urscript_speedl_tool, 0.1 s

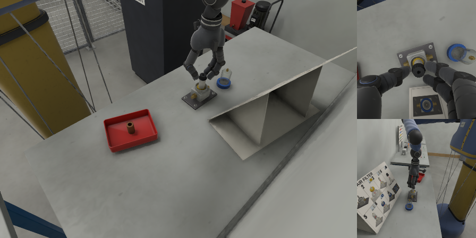R 104 467 586, 0 100 1, 93 0 37, 28, tips 0 -26 176, 15 25 178, -15 25 178. Camera 590, 3 78 62, 100 -4 0

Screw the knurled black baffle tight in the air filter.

speedl(in_tool([-0.005, 0.002, 0.002, 0.02, 0.01, -1.82]), a=5)
rq_move(207)
set_thumb([0.000, 0.000, 0.000])
set_index([0.000, 0.000, 0.000])
set_middle([0.000, 0.000, 0.000])
